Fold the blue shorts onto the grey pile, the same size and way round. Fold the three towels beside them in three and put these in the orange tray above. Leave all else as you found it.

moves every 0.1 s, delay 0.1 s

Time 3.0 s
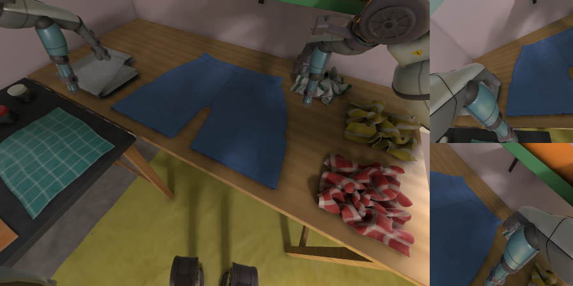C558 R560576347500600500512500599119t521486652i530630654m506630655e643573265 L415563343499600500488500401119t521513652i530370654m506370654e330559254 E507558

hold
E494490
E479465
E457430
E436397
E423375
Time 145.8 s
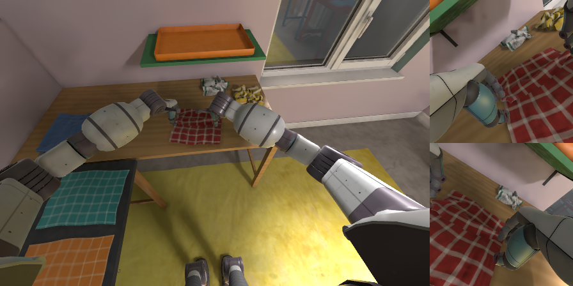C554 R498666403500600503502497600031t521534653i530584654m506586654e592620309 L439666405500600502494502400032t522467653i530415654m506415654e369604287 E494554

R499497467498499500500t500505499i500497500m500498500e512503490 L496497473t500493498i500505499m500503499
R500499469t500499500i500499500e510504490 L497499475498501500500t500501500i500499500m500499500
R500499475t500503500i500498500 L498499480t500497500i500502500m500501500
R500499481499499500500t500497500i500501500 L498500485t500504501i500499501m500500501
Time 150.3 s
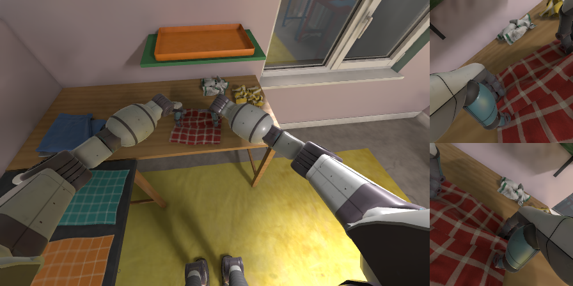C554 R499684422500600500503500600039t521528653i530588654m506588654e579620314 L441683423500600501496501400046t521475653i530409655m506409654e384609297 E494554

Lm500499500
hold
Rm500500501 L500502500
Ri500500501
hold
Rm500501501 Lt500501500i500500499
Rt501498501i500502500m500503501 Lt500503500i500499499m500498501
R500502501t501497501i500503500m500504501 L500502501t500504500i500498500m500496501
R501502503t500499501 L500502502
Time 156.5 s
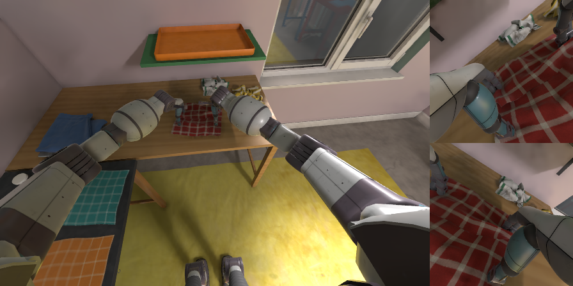C554 R499681428500600495504505600101t521497653i530619655m505618655e575617318 L442683430500600501496501400096t521499653i530384655m506382654e390608302 E494554

R500501491
R500501490
R500501490
R500502490
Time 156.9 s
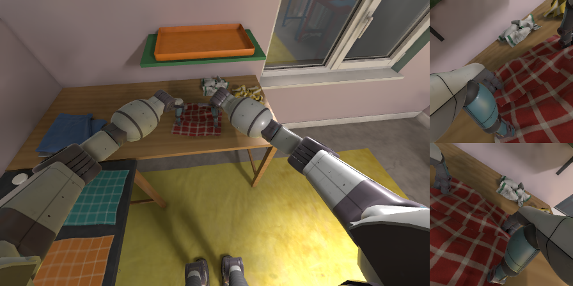C554 R499681425500600495504505600101t521497653i530619655m505619655e577618316 L442683430500600501496501400096t521499653i530384655m506382654e390608302 E494554

R500501491
R499502492
R499503492
R500504493
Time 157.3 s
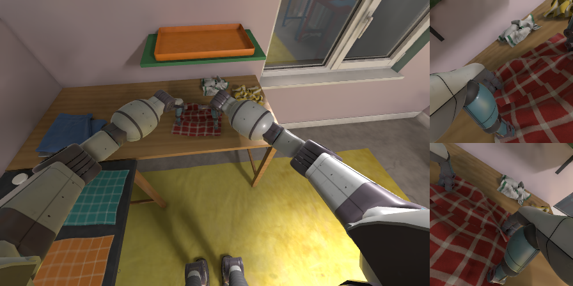C554 R499681421500600495504505600101t521497653i530619655m505619655e579620314 L442683430500600501496501400096t521499653i530384655m506382654e390608302 E494554

R501503493
R500502495
R500502497
R500502499
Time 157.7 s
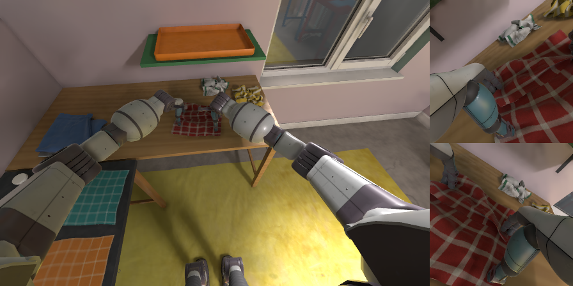C554 R499682418500600495504505600101t521497653i530619655m505619655e580621313 L442683430500600501496501400096t521499653i530384655m506382654e390608302 E494554

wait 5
Rm501500499
R500501500
hold
hold
Rm500500501
R500502500
R500503500
R500505500m499500500
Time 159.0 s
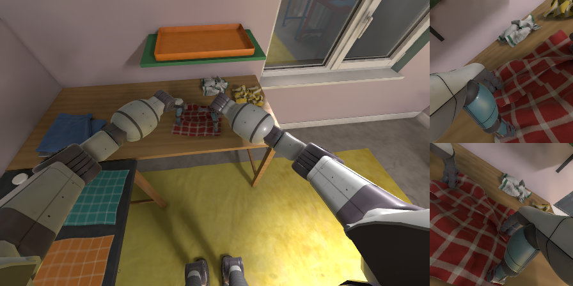C554 R499683418500600495504505600102t521497653i530619655m506619654e580621313 L442683430500600501496501400096t521499653i530384655m506382654e390608302 E494554

R500506500
R500505500
hold
R501503500m500501501
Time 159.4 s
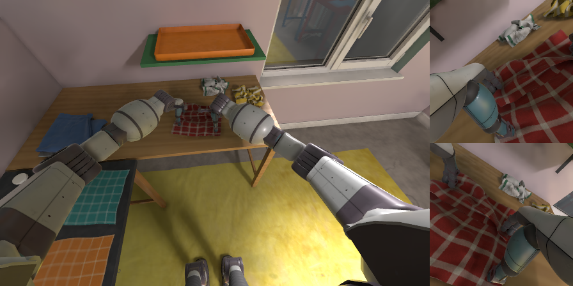C554 R499683418500600496504504600101t521497653i530619655m505619654e580621313 L442683430500600501496501400096t521499653i530384655m506381654e390608302 E494554

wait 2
L500502500
R500498500 L500498500
R500491501499500500500 L500492500498500499500
R501483502501500501500 L500484502
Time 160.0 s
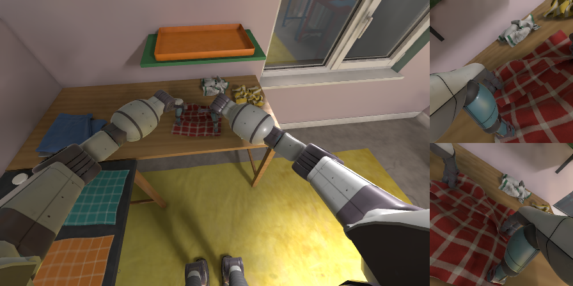C554 R499682417500600495504505600102t521497653i530619655m506620655e580621312 L442683430500600501496501400096t521499653i530384655m506382654e390608302 E494554

R500476502502500501500t500502500i500499500m500499500 L500478503499499500500
R500479502503500500500m500501499 L501479502t500501500
R499485503503500500500t500508501i500495501m500498500 L501485502t500499500i500502500m500502500
R500492508503500500500t500502500i500499500m500499500 L499490505501500499500t500496500i500504500m500505500
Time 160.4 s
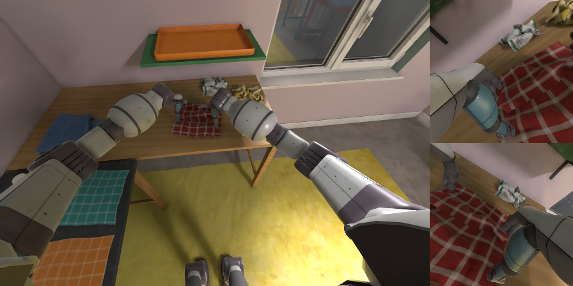C554 R499674419500600499504501600099t521499653i530618655m506620654e582620313 L442675431500600500497500400096t521499653i530384655m506382655e389606303 E494554

R500495513504500500500t500503500i500497500m500495500 L499494508503500499500t500494500i500506500m500506500
R500497519504500500500t500505500i500495500m500493500 L499496512504500500500t500492500i500508500m500508500
R499499523505500500500t500509500i500491500m500491500e492494508 L500496515505500500500t500491500m500509500
R499499529505500500500t500510500i500490500m500490500e489492511 L499496519505500500500t500490500i500507500m500510500
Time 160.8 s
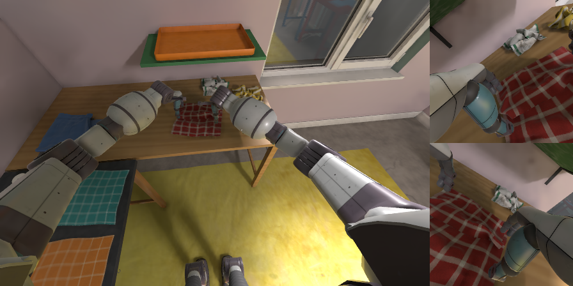C554 R500672425499600504504496600087t521505654i530612655m506613655e582619314 L442672434501600504497504400080t521492653i530392655m506391655e389605303 E494554

R500499533505500500500t500510500i500490500m500489500 L498498520505500500500t500490500i500508500m500511500
R500500534504500500500t500509500i500490500m500489500 L499500521504500500500t500490500i500510500m500511500
R499500532504500500500t500509500i500490500m500489500 L499500520504500500500t500491500i500510500m500511500
R499500527t500509500i500490500m500489500 L499499517503500500500t500491500i500510500m500511500
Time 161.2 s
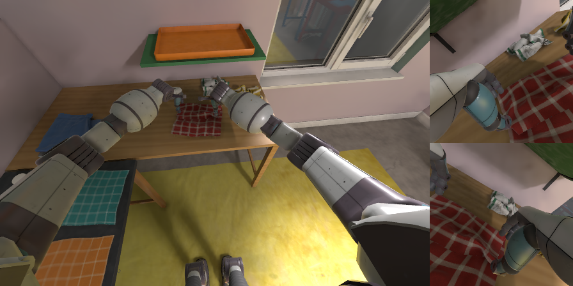C554 R499671438500600510504490599061t522517654i530599655m506599655e576616319 L441671443501600509497510400055t521480653i529403655m506405655e393604306 E494554

R499501519503500500500t500509500m500489500 L499501512502500500500t500492500i500505500m500505500
R499501510t500508500i500494500m500495500 L500501507t500498500i500505500m500504500
Rt500503500i500495500m500496500 Lt500497500i500504500
R500500500i500498500m500499500 L500500500t500495499i500505499m500503499
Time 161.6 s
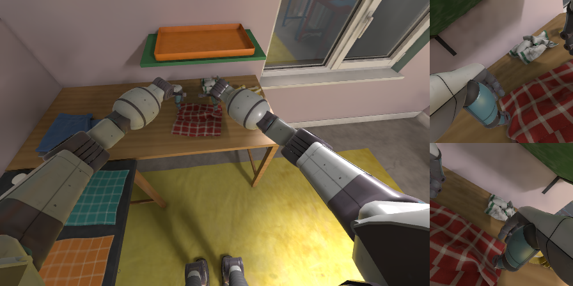C554 R499671445500599512504488599040t522528654i530589655m506588655e571613322 L441671447501599512497512401040t521472653i529411655m506413655e397603309 E494554

Rt500506499i500494499m500496499 Lt500499500i500501500m499500500
Rt500501500i500499500m500499500 Lt499500500
R500501500t500501500 Lt500501500m500499500
hold
L500501500i500501500
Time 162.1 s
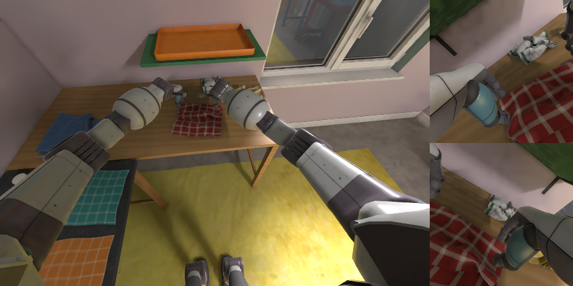C554 R499671445500599513504487599035t521530653i530586655m506586655e571614322 L441671447501599512497512401036t521470653i529413655m506414654e397603309 E494554

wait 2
R502501504499500500500t500501500i500499500 L500501505t500499500
R504501509498500499500t500502500i500498500m500498500 L500502510498500500500t500494499i500503499m500501500
R505502515496500499500t500504499i500496499 L501503516497500500500t500498500i500502500m500502500
R505504517495500500500t500501500i500497500 L501504520496500501500t501494499i500504499
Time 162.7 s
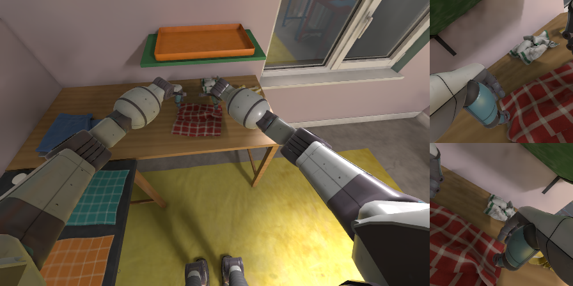C554 R499671446500599512504488599035t522530653i530586655m506586655e570613323 L440671449501599512497512401035t521470653i529414654m506414654e399602311 E494554

R506507517494500500500t500502500i500498500 L500508519495500501500t500501501i500499501
R505509514494500500500t500508499i500494499m500497499 L500509517495500501500t500501500i500499500
R503511511496500500500t499500500i500499500m500499500 L499512511496500501500t501491498i500506499m500504499
R501514507497500500500t500499500i500502500m500499500 L499513507497500501500t500500501i500501500m500501500
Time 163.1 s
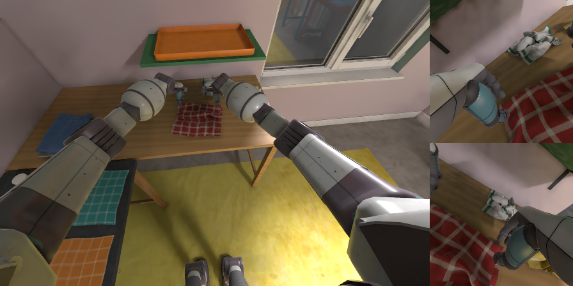C554 R501673451500600505503495600029t522533653i530582655m506584655e563608327 L440673455501600505497505400030t522466653i529416654m506415654e411597319 E494554

R500514503498500500500 L499515503497500500500t500499500i500501500
R500510502 L500512502t499505501i501498501m500500501
R501506501499500500500 L500506501
L500504499500500501500
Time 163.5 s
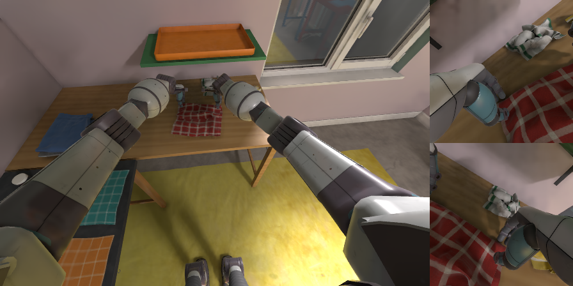C554 R502679454500600500503500600028t521534653i530582654m506582654e558606329 L440679458501600500497500400026t522464653i530418654m506417654e421594323 E494554

hold
hold
hold
R500504500 L500503500
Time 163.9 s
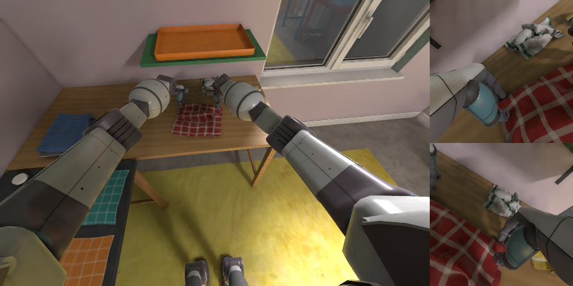C554 R502679454500600499503501600028t521534653i530583655m506582654e557606329 L440680458500600500497500400028t521466653i530418655m506418655e422594323 E494554

R500508500 L500507500
R500511500 L500511500
R500512500 L500513500
R500510500 L500511500
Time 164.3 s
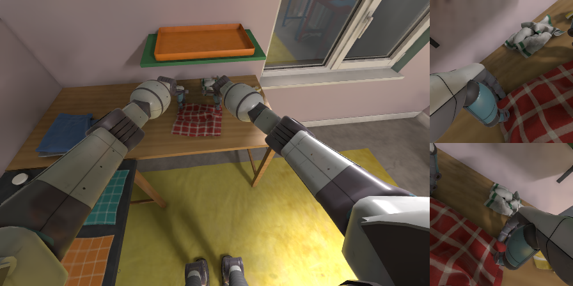C554 R502682454500600499503501600028t521534653i530583655m506582654e556607329 L440682458500600500496500400028t521466653i530418655m506418655e424594324 E494554

R500508500 L500509500
R499507500
R500507501 L499506500
Rt500498501
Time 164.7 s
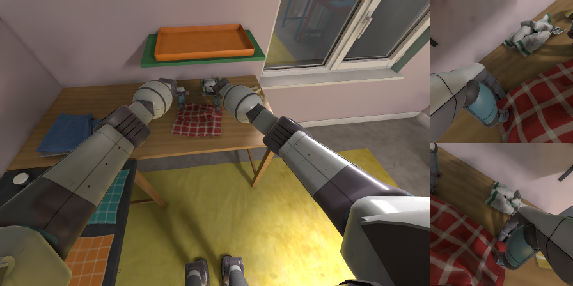C554 R502684455500600500503500600027t521535653i530583655m506582654e554607330 L440683459500600500496500400028t520466653i530418655m506418655e429593326 E494554

R500506501 Lt502502501
R500505501
R500504501 L499505502t502503501
Rt501497501i500499500
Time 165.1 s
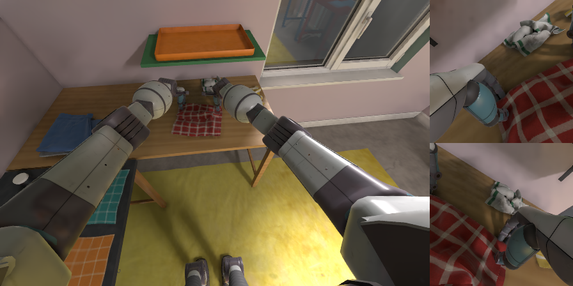C554 R502684455500600499503501600026t521535653i530583654m506582654e554607330 L440683459500600500496500400026t520464653i530418655m506418655e428593326 E494554

Rt501496501 Lt502504501
Lt503504501
Rt501496501
Ri501500500
Rt501499501i500499501m500499501 Lt502501501i500502500m500502500
R500504501t501503500i500498500m500499500 L499504501t501497499i499503499
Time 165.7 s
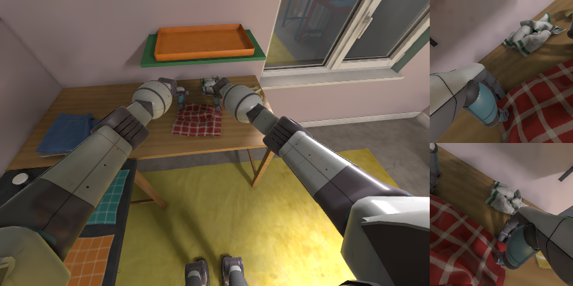C554 R502684454500600499503501600026t521535653i530582654m506582654e554607329 L440683458500600500496500400027t521465653i530418655m506418655e427593325 E494554

Rt502511498i500493498m500496499 Lt501490498i499507498m500504499
R501504501t502515496i500490497m500495498 Lt502484496i500510497m500505498
Rm500495499 Lt502484496i500510498m500505498
Rt501512496i500493498m500496499 Lt502481494i500512497m500507498
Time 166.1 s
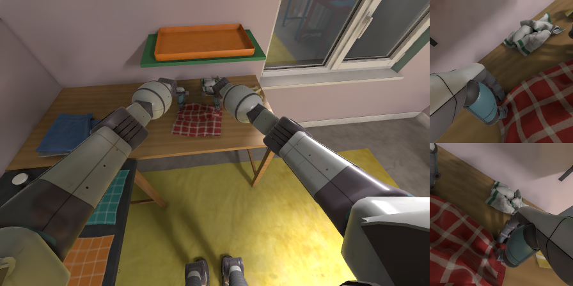C554 R502684454500600499503501600014t522543652i530575653m506578653e555607329 L440683458500600500496500400014t522457651i530425653m506422654e427594325 E494554

Rt500507498 L500503501t501488496
R500502500t500503500i500498500 Lt500494499i500505499
R500504499t499499501i500500501m500499500 L500504499t500499500i500503499m500501500
Rt499497501i500501501 Lt499502501i500502500m500500501
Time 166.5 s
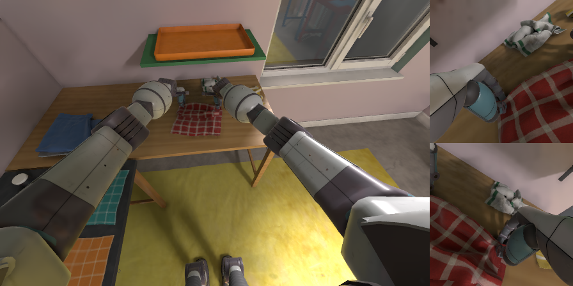C554 R502684454500600499503501600003t523550650i530571652m506576653e555607329 L440684458500600501496501400000t523448649i530429653m506428652e427594325 E494554

R500505500t499496502i500502501m500499501 L500506499t499504502i500501500m500499501
R500506500t499495502i500502501 Lt499505502i500499500m500499501
Rt499495502i500502501m500500501 L500507499t499506502i500499501
R500507499 Li500498501
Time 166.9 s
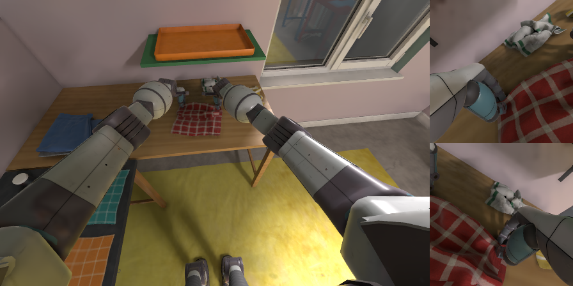C554 R502685455500600500503500600006t522548651i530573654m506575654e554607329 L440684459500600501496501400002t523450650i530429653m506427653e428593325 E494554

Lt499507502m500498501
Rt500495501i500502500 Li500498501m500498501
R500506500t499494502i500501501m500499500 Lt499508502i500497501m500497501
Rt500497501 L499506500t499508503m500499501
Rt500503499i500497499m500498499 Lt499509503i500496501m500499501
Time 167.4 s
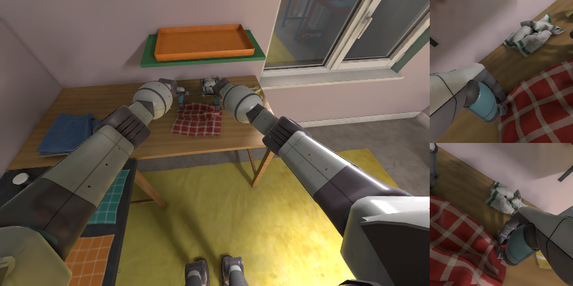C554 R502684455500600500503500600007t522546652i530574654m506575654e554607330 L440684459500600501497501400005t522452651i530428654m506426653e429593326 E494554

R500505500t501508498i500493498m500496499 L499506500t500505502i500499501m500499501
Rt501510497i500492497 L499505500t500498500i500504499m500501500
Rt502516494i499489496m500494497 Lt501491497i500509497m500503499
R500503501t502520492i499487495m501492497 Lt502483494i500514495m500506498
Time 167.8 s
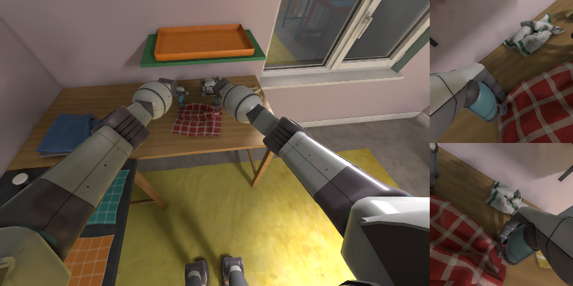C554 R502684454500600500503500600002t522549651i530570653m506574654e555607329 L440683459500600501496501400004t522452652i530429654m506427654e428593325 E494554

Rt503521492i499486495m501492497 L499504500t502479491i499515494m500508497
Rt503521491i500486494 Lt502479491i499515494
R501504501t503522491i500485494m500492497 Lt502478491i499516494
Rm500491497 L499504500m501505498
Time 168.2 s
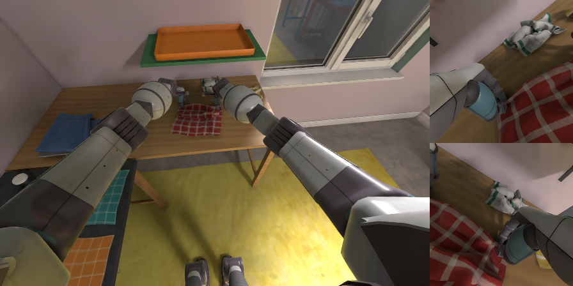C554 R502684454500600500503500600000t523550651i530569653m506573653e555607329 L440683458500600501496501400000t522449651i529431653m506432652e427594325 E494554

Rt502523491 L500505500i500517493
R500505500 Lt503477490i500518493m501505498
R500506500i499484494 L499506500m500505498
Rt502523490m501492496
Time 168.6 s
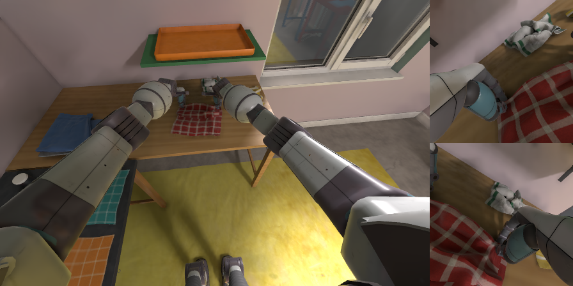C554 R502684455500600500503500600000t523551651i530570653m505571654e555607329 L440684459500600501496501400000t523449651i531431654m506432652e427594325 E494554

L500507499m500505498
R501507500t502524490i499483493m501491497
hold
hold
R501506500m501491496
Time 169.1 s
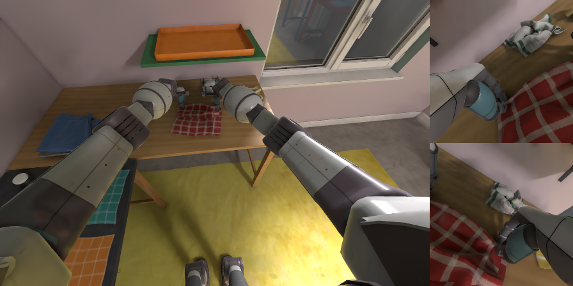C554 R502684455500600500503500600000t523551651i531569654m506571654e554607329 L440684459500600501496501400000t523449651i531431654m506433652e428593325 E494554

hold
L500506500
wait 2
R501502499501500499500 L500502499500500500500t502476490
R501497498502500499500 L499498497501500500500
R500491495503500500500 L498491496503500500500m500505498
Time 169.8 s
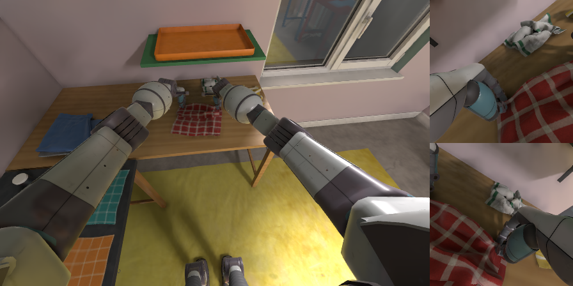C554 R502684454501600501503499600000t523551652i531569654m506571654e555608328 L440683458500600501496501400000t523449651i531431654m506433652e427594325 E494554

R500483494505501500500 L499484494505500500500i498519493
R500478490506501500500 L499478491506500499500
R500477488506500499500 L500479488506500499500i499519492
R500479486506500499500 L499479487506500499500t503475489i500519492m501505498
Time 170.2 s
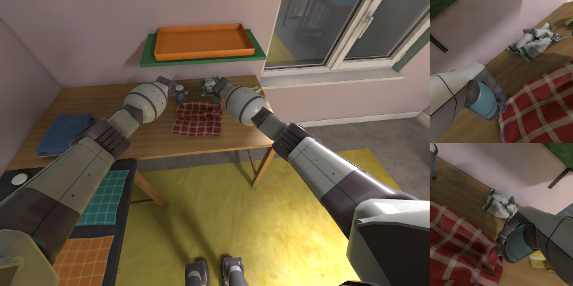C554 R502676451501600508504492600000t523551652i531569654m506571654e563611325 L440676456500600508497508400000t522450652i529431654m506435652e412599318 E494554

R499479486506500500500 L500480486505500500500
R499480485505500500500t502524489 L499479485505500500500i498519492e469505483
R500479484504500500500 L500479484505500499500e471503483
R499480482504500500500 L499479483505500499500
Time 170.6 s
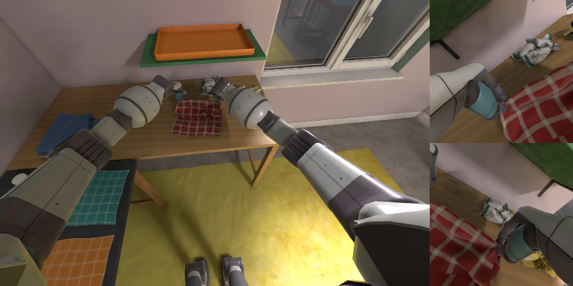C554 R502667446501599517504483599000t523551651i531569654m506571654e571614321 L440667450500599516497516401000t522449651i530432654m506435652e399602310 E494554

R499481481505500500500e520504491 L499481482505500499500
R499485480505499500500 L499485481505500500500
R500487479505500499500 L499486481505500500500
R499488478506500500500 L499487479505500499500
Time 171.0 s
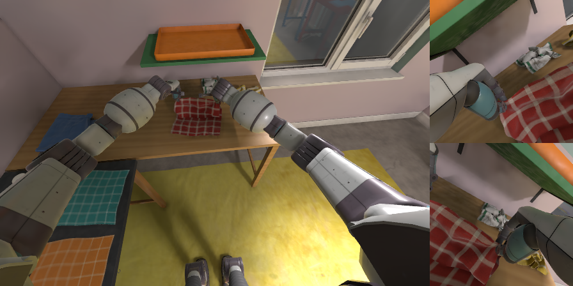C554 R501659439501597524503476597000t523551651i531570654m506571654e579616317 L439659444500597524497524403000t522449651i530432654m506435652e388604303 E494554

R498490475506500500500 L499489476506501499500
R499493473506500500500 L498493472506500500500
R498494472507500499500 L498494472507500500500
R499498473506500499500e514509484 L499498473506500500500
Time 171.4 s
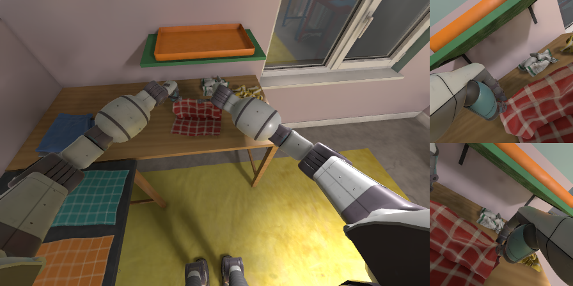C554 R501654430501594533503467594000t523551651i531570654m506571654e585620311 L439654434500595532497532405000t522449651i530432654m506435652e380609294 E494554

R498503474506500499500e513509484 L499503475506500500500
R499508476505500500500 L499509476505500500500
R498515476505500500500 L499515477505500500500e490514475
R499519477505500500500 L498520478505500499500e493515474
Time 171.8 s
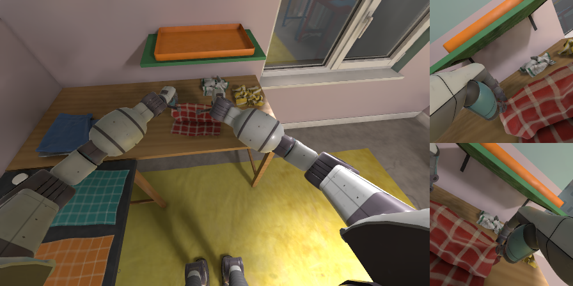C554 R500655420502591541503459591000t523551651i531570654m506571654e590624305 L439655425501592540497540408000t522449651i530432654m506435652e375614283 E494554

R498522478505500500500 L498521479505500499500
R499523479505500500500 L499523480505500500500
R499525480505500499500 L500525480505500500500
R500524482505500499500 L499526481505500500500
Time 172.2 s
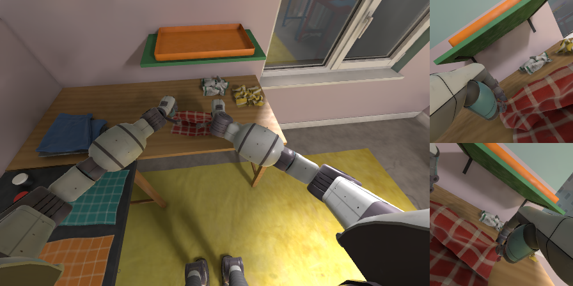C554 R500663411502588547503453588000t523551651i531570654m506571654e593630297 L438663417501588547497547412000t522449651i530432654m506435652e373620273 E494554

R498522484505500500500e502510484 L499524483505500500500
R499523484504500500500e501509485 L499523485505500500500
R499525485504500500500e500510485 L499525485504500500500
R499524487504500500500e498510486 L499524487504500500500
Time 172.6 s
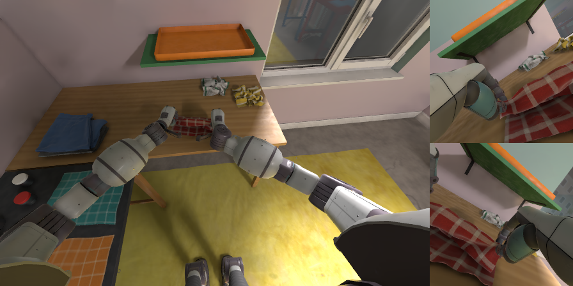C554 R499672405502585553503447585000t523551651i531570654m506571654e593634290 L438671410501585553497553415000t522449651i530432654m506435652e375628263 E494554

R499521490504500500500 L499522489503500500500
R500516493 L499516493503500500500
R500513495502500500500 L500512495
R500508497 L501508497501500500500
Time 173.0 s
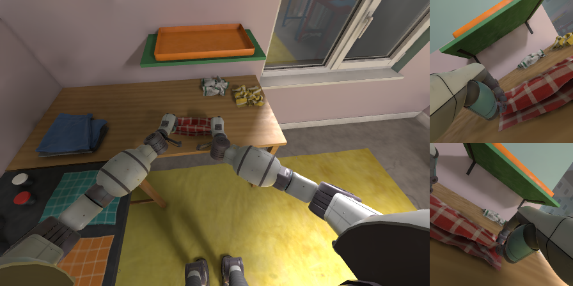C554 R499679401502583556503444583000t523551651i531570654m506571654e593638285 L438679407502583556497556417000t522449651i530432654m506435652e378634256 E494554

hold
hold
hold
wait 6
R500500497503500500500 L499500497504500500500e504506491
